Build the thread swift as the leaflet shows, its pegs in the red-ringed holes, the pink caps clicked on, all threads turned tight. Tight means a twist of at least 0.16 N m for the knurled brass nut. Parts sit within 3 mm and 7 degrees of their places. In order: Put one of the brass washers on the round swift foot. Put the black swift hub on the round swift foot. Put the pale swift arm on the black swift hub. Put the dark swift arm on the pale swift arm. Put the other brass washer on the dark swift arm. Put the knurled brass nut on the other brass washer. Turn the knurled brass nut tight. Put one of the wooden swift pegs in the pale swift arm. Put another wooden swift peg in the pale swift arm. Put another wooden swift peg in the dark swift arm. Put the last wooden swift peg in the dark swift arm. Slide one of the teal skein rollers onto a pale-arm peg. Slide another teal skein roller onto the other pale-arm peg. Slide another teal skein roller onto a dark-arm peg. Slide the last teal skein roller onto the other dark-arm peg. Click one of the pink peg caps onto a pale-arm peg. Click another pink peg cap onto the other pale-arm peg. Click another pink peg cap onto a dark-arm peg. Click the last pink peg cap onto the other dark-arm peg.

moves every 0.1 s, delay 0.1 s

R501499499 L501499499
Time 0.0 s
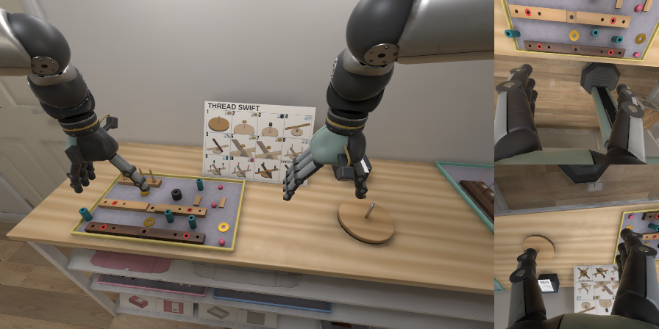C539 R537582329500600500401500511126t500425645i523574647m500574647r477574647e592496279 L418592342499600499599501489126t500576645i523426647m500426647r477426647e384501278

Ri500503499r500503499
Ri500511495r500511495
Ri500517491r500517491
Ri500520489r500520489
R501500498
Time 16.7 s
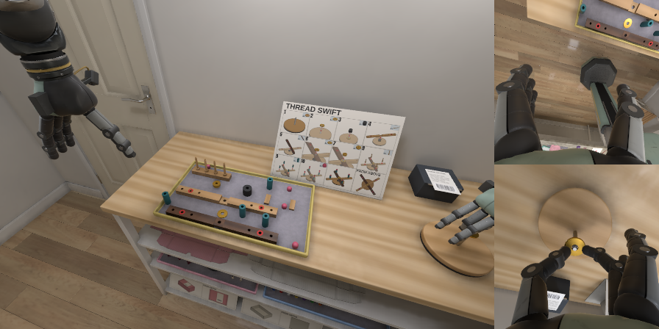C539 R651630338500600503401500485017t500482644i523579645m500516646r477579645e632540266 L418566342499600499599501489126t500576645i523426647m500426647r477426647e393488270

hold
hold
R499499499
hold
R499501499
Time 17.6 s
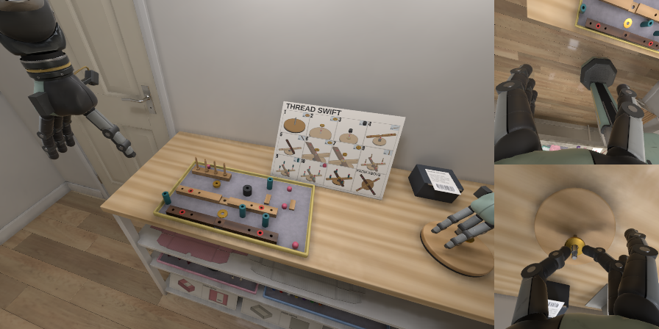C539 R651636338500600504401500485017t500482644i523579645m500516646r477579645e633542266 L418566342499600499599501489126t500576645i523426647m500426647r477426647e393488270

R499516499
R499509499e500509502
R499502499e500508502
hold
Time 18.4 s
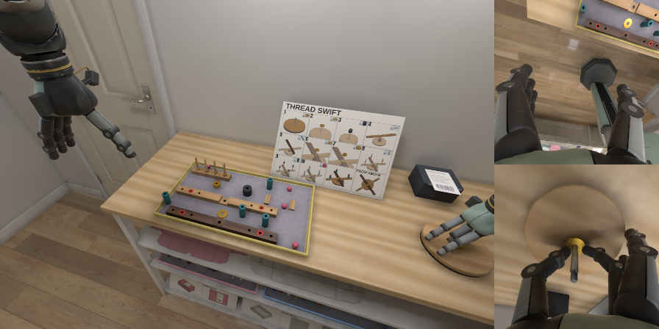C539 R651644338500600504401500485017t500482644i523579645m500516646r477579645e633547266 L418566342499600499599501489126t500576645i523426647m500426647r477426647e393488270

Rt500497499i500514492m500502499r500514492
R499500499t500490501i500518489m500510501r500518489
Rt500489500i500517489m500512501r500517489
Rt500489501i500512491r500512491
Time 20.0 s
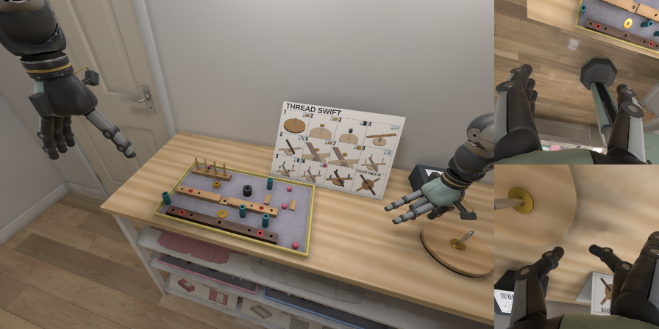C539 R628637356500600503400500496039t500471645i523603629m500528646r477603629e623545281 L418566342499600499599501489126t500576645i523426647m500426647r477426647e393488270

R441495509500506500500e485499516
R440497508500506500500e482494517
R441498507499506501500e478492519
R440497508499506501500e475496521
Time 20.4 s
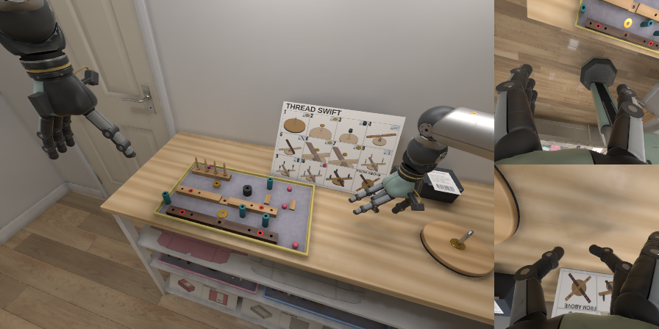C539 R602636360500600503400500505039t500471645i523603629m500528646r477603629e617543288 L418566342499600499599501489126t500576645i523426647m500426647r477426647e393488270

R440496508500507500500e472496522
R441496507500506500500e469494522
R441496507500506501500e466495522
R442497507499506501500
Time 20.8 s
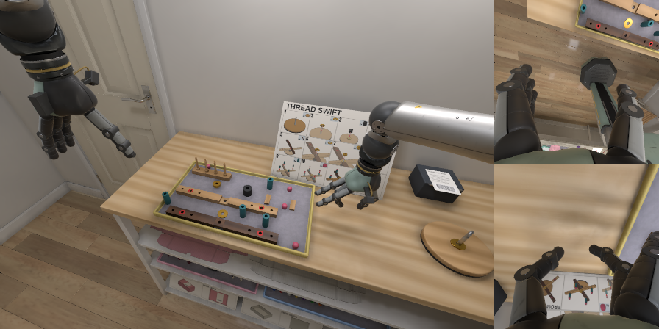C539 R576634364500600502401500515039t500471645i523603629m500528646r477603629e605540296 L418566342499600499599501489126t500576645i523426647m500426647r477426647e393488270

R442497507499506500500e459498521
R443498507500506500500e457497519
R446497507500506500500e458500516
R454497505500505501500
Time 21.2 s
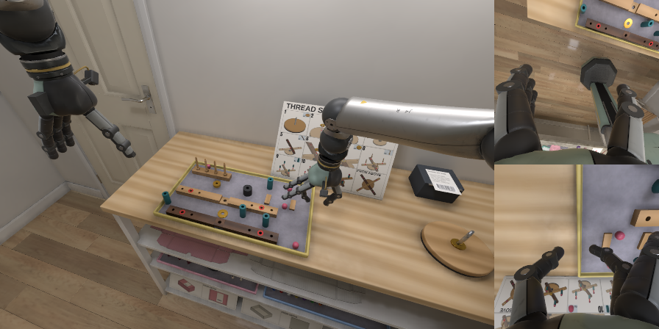C539 R550633367500600501403500524039t500471645i523603629m500528646r477603629e588538305 L418566342499600499599500489126t500576645i523426647m500426647r477426647e394488270

R462497504500504501500
R475498502
R485499501500501500500
R494500500
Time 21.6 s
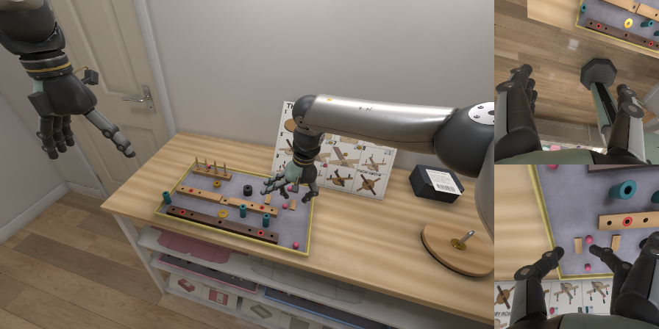C539 R535633370500600500404500529039t500471645i523603629m500528646r477603629e576539309 L418566342500600499599500489126t500576645i523426647m500426647r477426647e394488270

hold
hold
hold
hold
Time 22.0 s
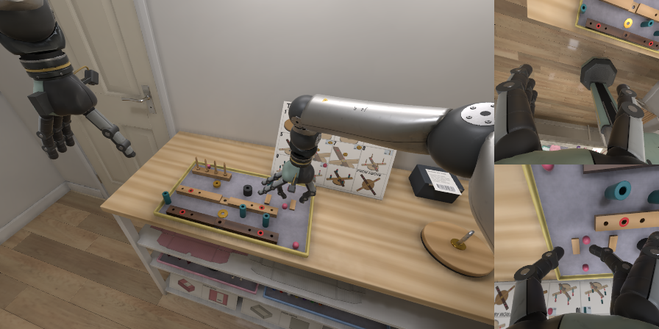C539 R534633370500600500404500529039t500471645i523603629m500528646r477603629e574540310 L418566342500600499599500489126t500576645i523426647m500426647r477426647e394488270

hold
R502499498
R503499498
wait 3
B503502504
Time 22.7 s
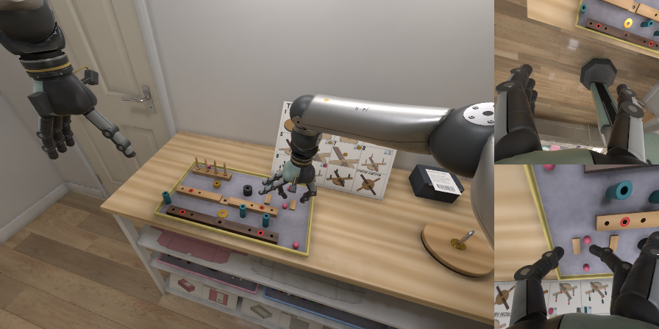C539 R535633370500600500404500529039t500471645i523603629m500528646r477603629e574539310 L418566342500600499599500489126t500576645i523426647m500426647r477426647e394488270

B513508517
B525517533
B533522543
B535523545
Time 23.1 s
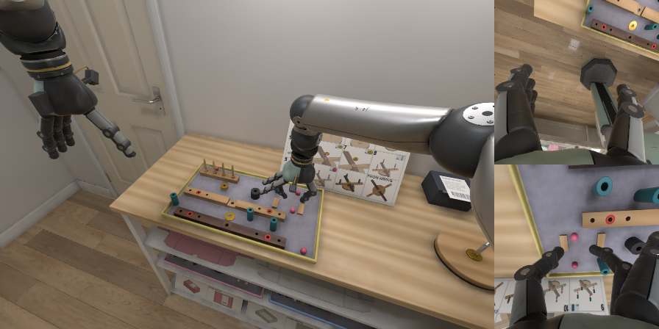C539 R534632371499600501404499529039t500471645i523603629m500528646r477603629e572540312 L418565343499600500599501489126t500576645i523426647m500426647r477426647e392488273

B529520538
B518512523
hold
hold
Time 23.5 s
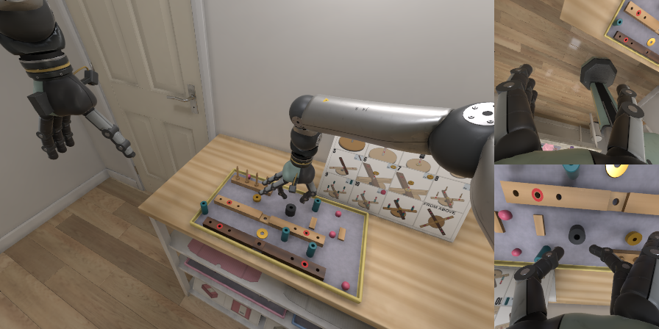C540 R535634368501600500404501529039t500471645i523603629m500528646r477603629e576539306 L418567341500600498599500489126t500576645i523426647m500426647r477426647e395488266

hold
hold
hold
hold
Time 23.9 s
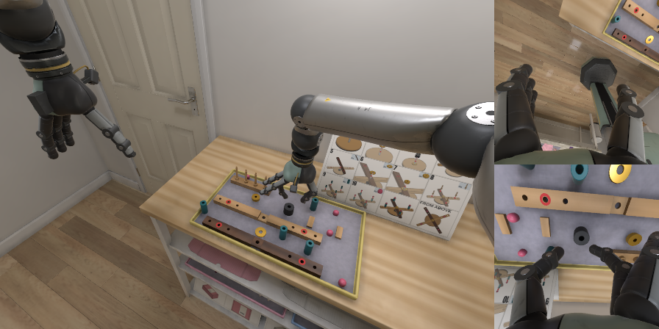C539 R534632370500600501404499529039t500471645i523603629m500528646r477603629e573540311 L418565342499600500599501489126t500576645i523426647m500426647r477426647e392488271

hold
hold
hold
hold
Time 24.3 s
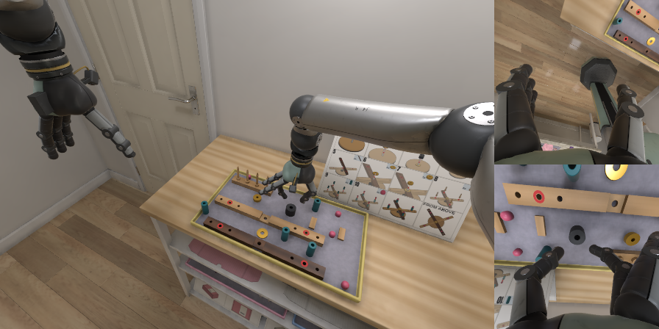C539 R535633369500600500404500529039t500471645i523603629m500528646r477603629e575539309 L418566342500600499599500489126t500576645i523426647m500426647r477426647e394488269

R498506498t500497500m500503500
R496511497t500496500m500504500
R497511497
R500507498
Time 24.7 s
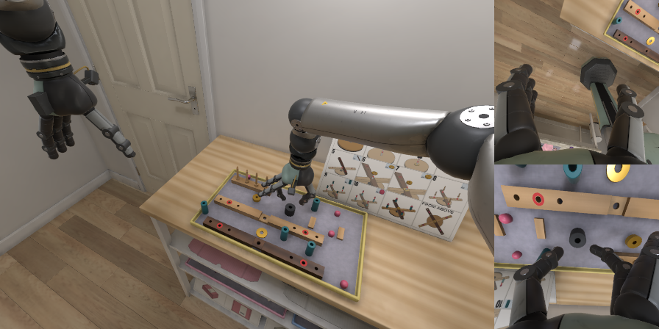C539 R534635369500600500404500529043t500469645i523603629m500529646r477603629e574541310 L418566342500600499599500489126t500576645i523426647m500426647r477426647e394488270

R501504498
hold
hold
hold
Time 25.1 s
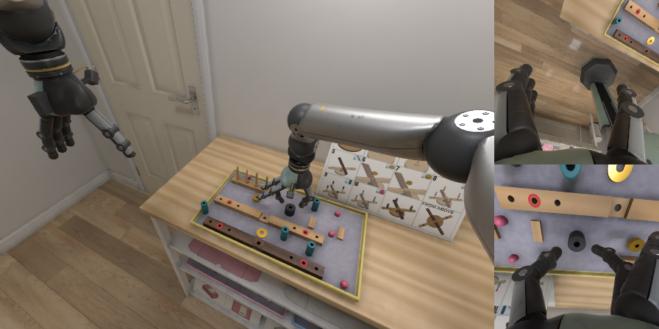C539 R533638369500600500404500529047t500467645i523603629m500531646r477603629e574542310 L418566342500600499599500489126t500576645i523426647m500426647r477426647e394488270

R501499499
R501500499
R501508499
R500515499
R500515499
R501511499
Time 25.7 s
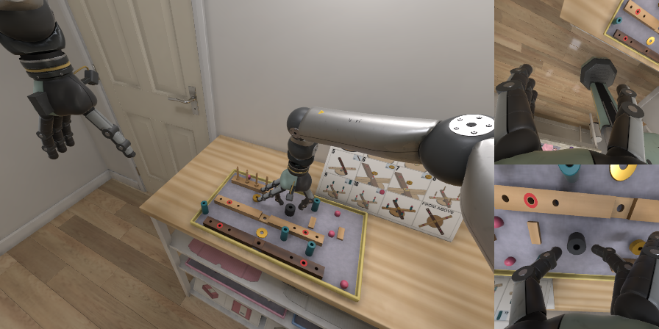C539 R533641369500600500404500529047t500467645i523603629m500531646r477603629e573545311 L418566342500600499599500489126t500576645i523426647m500426647r477426647e394488270

R501505499
hold
R501499498
hold
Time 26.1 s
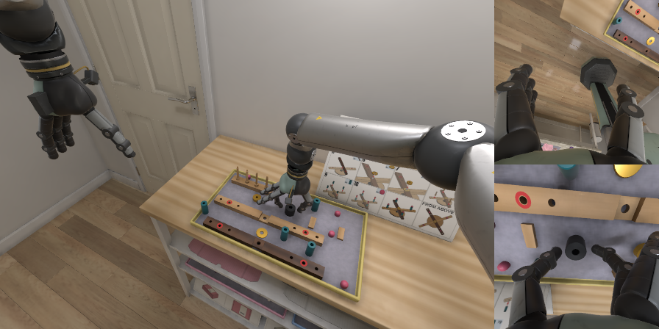C539 R533644369500600500404500529047t500467645i523603629m500531646r477603629e573547311 L418566342500600499599500489126t500576645i523426647m500426647r477426647e394488270

Rt500502500m500499500
R501500499t500505500m500495500
R501501499t500508500m500492500
Rt500510500m500489500
